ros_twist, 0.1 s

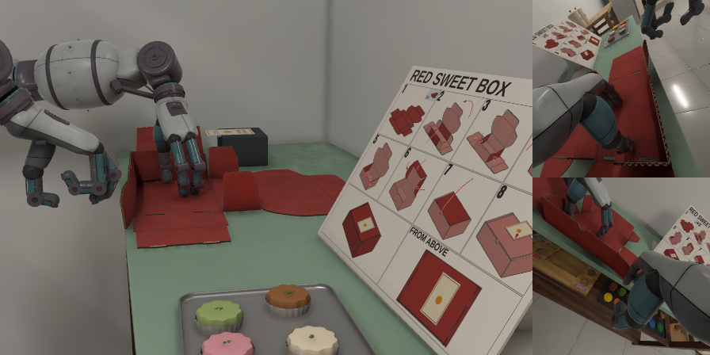R 540 -4 46, 1 -1 -100, 100 4 1, 26, tips 24 26 133, 25 90 135, 8 54 93. L 722 202 22, 0 0 -100, -29 96 0, 84, tips 22 -5 153, 30 -109 154, 6 -109 154. Base. Camera 616 -917 318, 25 94 -25, 97 -25 0

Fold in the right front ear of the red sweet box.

right_twist: {linear: {x: 0.001, y: -0.002, z: -0.095}, angular: {x: 0.00, y: 0.00, z: 0.00}}
right_gripper: {position: 0.026}
right_thumb: {thumb_x: 0.000, thumb_y: 0.000, thumb_z: 0.000}
right_index: {index_x: 0.000, index_y: 0.000, index_z: 0.000}
right_middle: {middle_x: 0.000, middle_y: 0.000, middle_z: 0.000}
left_twist: {linear: {x: 0.000, y: 0.000, z: 0.000}, angular: {x: 0.00, y: 0.00, z: 0.00}}
left_gripper: {position: 0.083}
left_thumb: {thumb_x: 0.000, thumb_y: 0.000, thumb_z: 0.000}
left_index: {index_x: 0.000, index_y: 0.000, index_z: 0.000}
left_middle: {middle_x: 0.000, middle_y: 0.000, middle_z: 0.000}
cmd_vel: {linear: {x: 0.000, y: 0.000}, angular: {z: 0.00}}
